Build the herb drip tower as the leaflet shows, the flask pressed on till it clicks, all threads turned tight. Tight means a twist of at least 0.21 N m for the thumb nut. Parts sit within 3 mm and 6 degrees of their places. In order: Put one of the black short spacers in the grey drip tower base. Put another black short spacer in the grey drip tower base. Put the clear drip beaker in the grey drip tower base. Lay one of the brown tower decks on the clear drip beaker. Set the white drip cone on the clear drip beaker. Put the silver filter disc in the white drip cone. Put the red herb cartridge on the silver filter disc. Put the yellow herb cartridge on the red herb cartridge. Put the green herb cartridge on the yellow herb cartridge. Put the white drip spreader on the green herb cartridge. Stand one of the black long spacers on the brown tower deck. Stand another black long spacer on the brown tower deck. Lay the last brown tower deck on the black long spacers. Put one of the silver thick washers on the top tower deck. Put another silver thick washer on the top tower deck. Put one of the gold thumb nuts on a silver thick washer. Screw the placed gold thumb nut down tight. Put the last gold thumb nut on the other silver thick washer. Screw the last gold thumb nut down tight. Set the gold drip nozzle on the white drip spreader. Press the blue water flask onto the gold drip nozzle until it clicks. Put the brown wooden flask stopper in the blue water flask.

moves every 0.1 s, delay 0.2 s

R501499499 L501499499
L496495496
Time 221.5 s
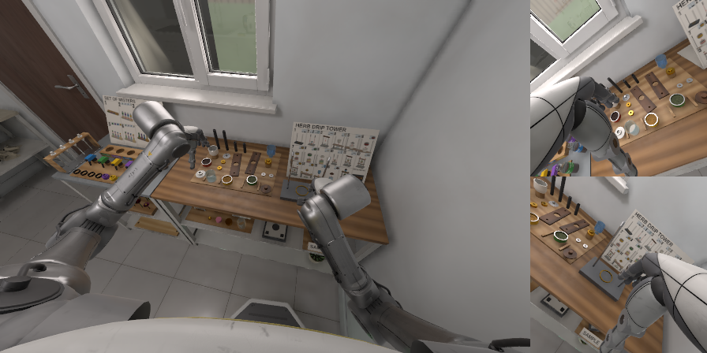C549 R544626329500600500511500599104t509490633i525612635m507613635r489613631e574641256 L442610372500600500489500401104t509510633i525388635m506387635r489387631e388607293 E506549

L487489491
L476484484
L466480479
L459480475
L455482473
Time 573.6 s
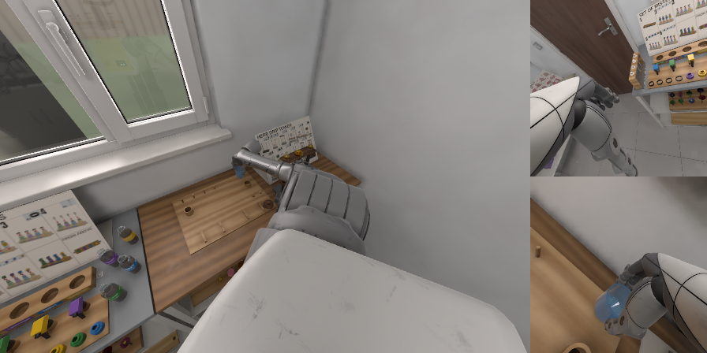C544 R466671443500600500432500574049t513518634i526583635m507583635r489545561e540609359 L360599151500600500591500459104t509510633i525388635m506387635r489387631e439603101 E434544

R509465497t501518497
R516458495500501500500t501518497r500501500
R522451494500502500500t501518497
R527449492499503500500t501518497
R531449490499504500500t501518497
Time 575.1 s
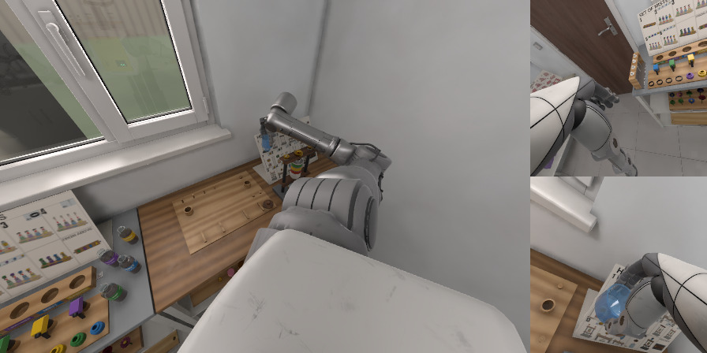C544 R513610429500600500469499595049t513518634i526583635m507583635r489547560e584586350 L360599151500600500591500459104t509510633i525388635m506387635r489387631e439603101 E434544

R551474485500512500500t502518497
R551483485500509499500t502519497
R549491486499506499500t502519497
R540497489499504499500t502518497
R529500491t502518497
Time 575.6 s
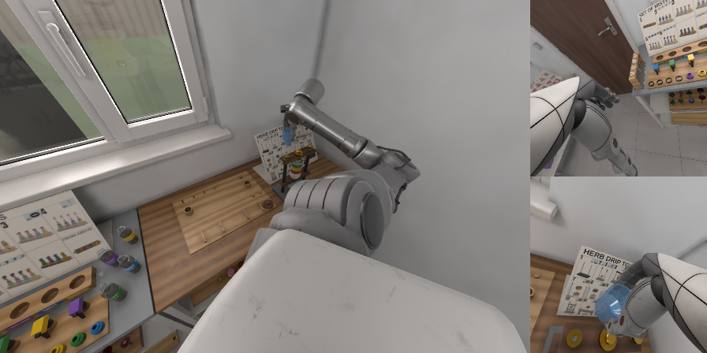C544 R535601423500600501484499599049t513518634i526583635m507583635r489547560e595585338 L360599151500600500591500459104t509510633i525388635m506387635r489387631e438603101 E434544

R516501495t502519497
Rt502519497
Rt502519497
Rt502518497
R501501499t502518497
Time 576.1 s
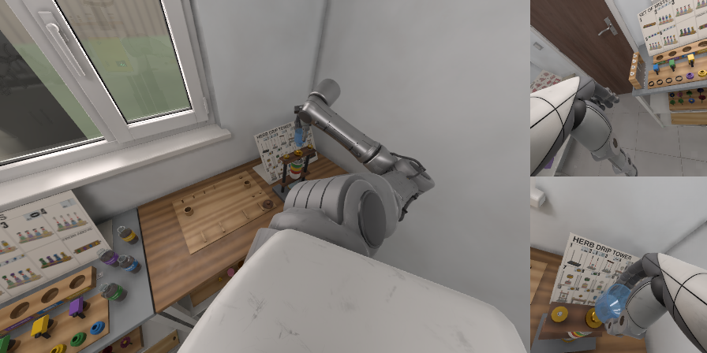C544 R543601421500600500486500599049t513518634i526583635m507583635r489547560e599586333 L360599151500600500591500459104t509510633i525388635m506387635r489387631e439603101 E434544

R502509499t502519497
R503518499t502519497
R502519499t502519497
R501515499t502519497
R501512499t502519497
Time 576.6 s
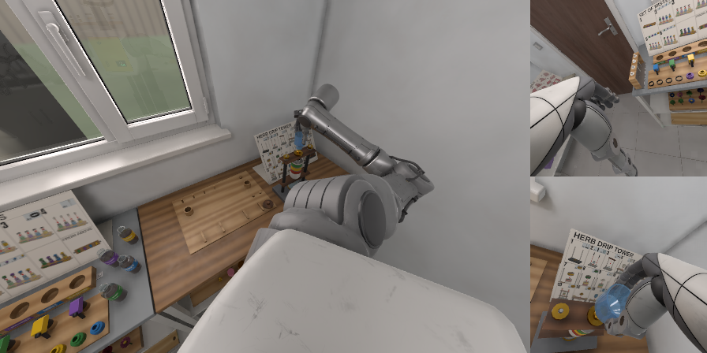C544 R543607421500600500486500599049t513518634i526583635m507583635r489547560e599589331 L360599151500600500591500459104t509510633i525388635m506387635r489387631e438603101 E434544

R501509499t502519497
R501505499
hold
hold
hold
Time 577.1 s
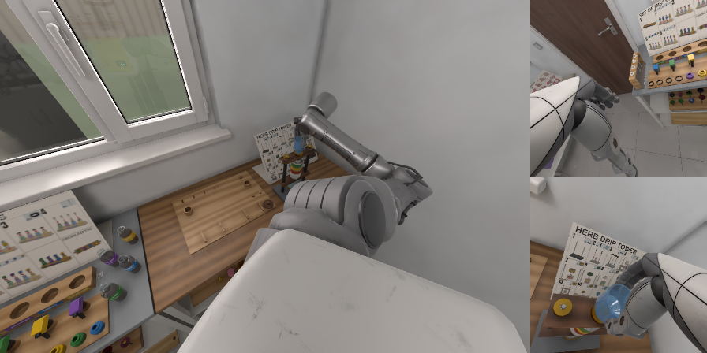C544 R543611420500600500486500599048t513518634i526583635m507583635r489547560e598591330 L360599151500600500591500459104t509510633i525388635m506387635r489387631e438603101 E434544

R501501499t503528494i498486498m500487497
R501502499t504536490i498482497m500483495
R501503499t504536490
R500504500t504537489i498480496m499482495
R500506500t504537489
R501507500t504537489
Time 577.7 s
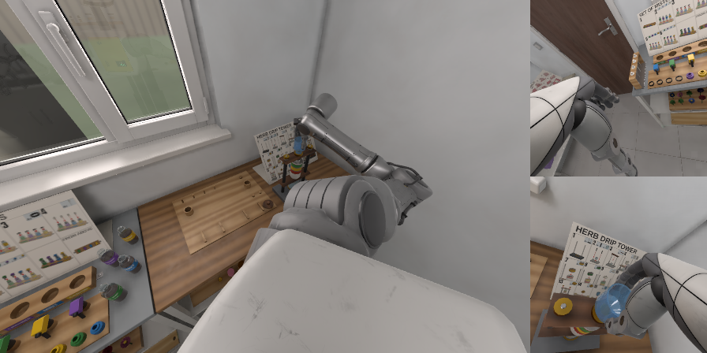C544 R543612421500600501486500599047t513519634i526583635m507583635r489547560e598592330 L360599151500600500591500459104t509510633i525388635m506387635r489387631e438603102 E434544

R501509500t504537489
R501510500t504536489
R501511500t504536490i497480496
R501513501t503536489i498481496m500481494
Rt503536489
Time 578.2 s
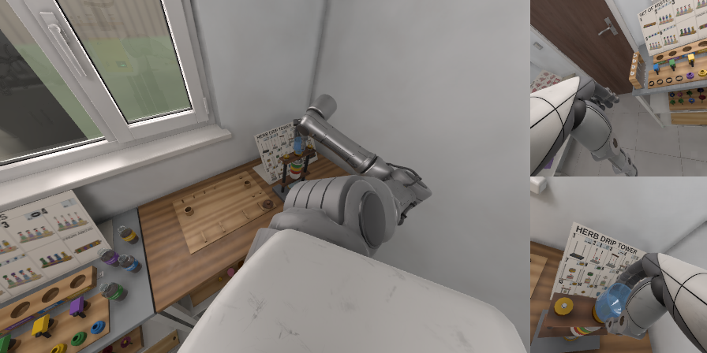C544 R543612421500600501486499599047t513519634i526583635m506583635r489547560e598592330 L360599151500600500591500459104t509510633i525388635m506387635r489387631e439603102 E434544

Rt504536489
Rt504536490
Rt504537490
R501511500t504537490
R501508500t504537490
R501504500t504537490
R501501500t504537490
R501498500t504537490
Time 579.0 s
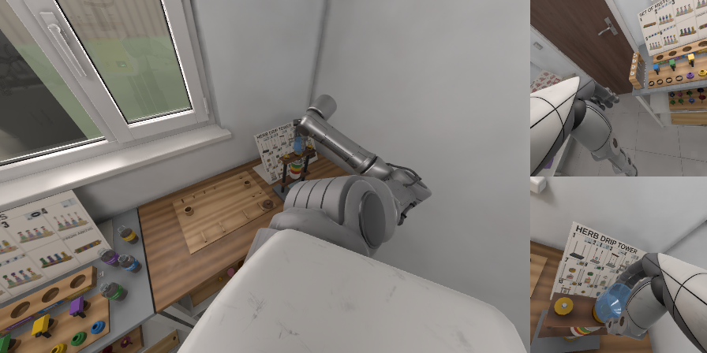C544 R543612421500600501486499599047t513519634i527582635m507582635r489547560e598592330 L360599151500600500591500459104t509510633i525388635m506387635r489387631e439603102 E434544

R501494500t504537489m499482495
R501491500t504537489
R500492499t504537489
Rt504537489
Rt504537489
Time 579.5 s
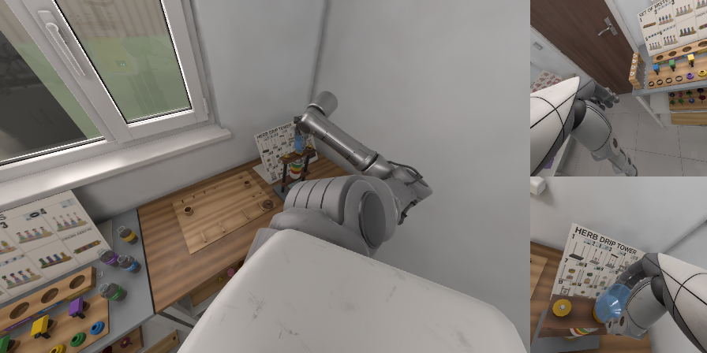C544 R543610420500600500486500599047t513519634i526582635m506582635r489547560e598591330 L360599151500600500591500459104t509510633i525388635m506387635r489387631e438603101 E434544

Rt504537489
Rt503534491i498483497m500484495
R501501499t502529493i498485497m500486496
R501503499t502525495i498487498m500488497e502499499
R501504499t502523495i498489498m500489497
R500504499t502521496m500490497
